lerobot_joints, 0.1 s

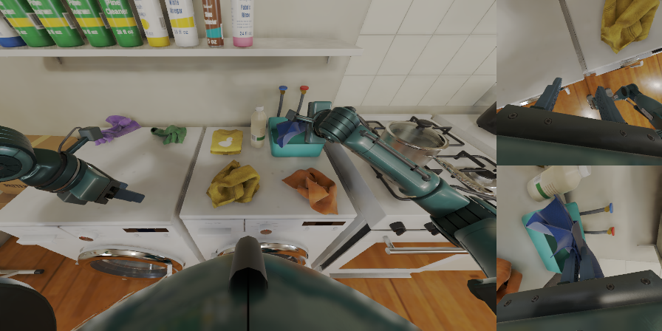R joints 52 40 -49 111 18 -73 -36, 608 -192 1070, 89 1 -47, 47 -1 89, 5. L joints -3 73 13 138 80 -85 14, 355 295 1022, 35 -22 -91, -51 -86 1, 60. Torso joints 427. Base. Head 0 45. Camera 111 0 1358, 71 0 -71, 0 -100 0
{"right_j1.pos": 52.2, "right_j2.pos": 40.2, "right_j3.pos": -49.0, "right_j4.pos": 111.4, "right_j5.pos": 17.5, "right_j6.pos": -73.4, "right_j7.pos": -35.8, "right_grip.pos": 4, "left_j1.pos": -3.1, "left_j2.pos": 73.1, "left_j3.pos": 12.9, "left_j4.pos": 137.8, "left_j5.pos": 80.0, "left_j6.pos": -84.6, "left_j7.pos": 13.8, "left_grip.pos": 54, "t1.pos": 427.2, "forward.pos": 0.0, "left.pos": 0.0, "turn_left.pos": 0.0, "pan.pos": 0.0, "tilt.pos": 44.9}

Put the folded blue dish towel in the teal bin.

{"right_j1.pos": 53.5, "right_j2.pos": 40.1, "right_j3.pos": -48.5, "right_j4.pos": 105.5, "right_j5.pos": 19.6, "right_j6.pos": -68.9, "right_j7.pos": -38.7, "right_grip.pos": 1, "left_j1.pos": -3.1, "left_j2.pos": 73.1, "left_j3.pos": 12.9, "left_j4.pos": 137.8, "left_j5.pos": 80.0, "left_j6.pos": -84.6, "left_j7.pos": 13.8, "left_grip.pos": 54, "t1.pos": 427.2, "forward.pos": 0.0, "left.pos": -0.1, "turn_left.pos": 0.0, "pan.pos": 0.0, "tilt.pos": 44.9}
